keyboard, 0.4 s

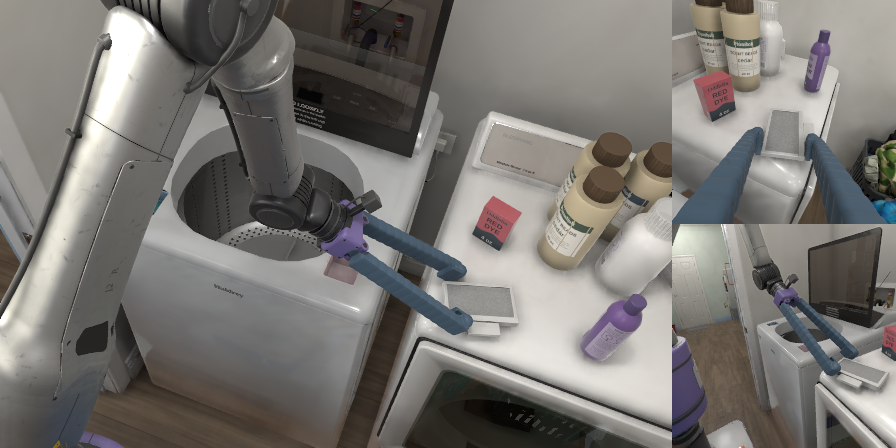R 301 956 578, 78 62 -2, -3 0 -100, 81. Camera 985, 7 79 61, 100 -9 0

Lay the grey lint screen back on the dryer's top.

> r1 z29
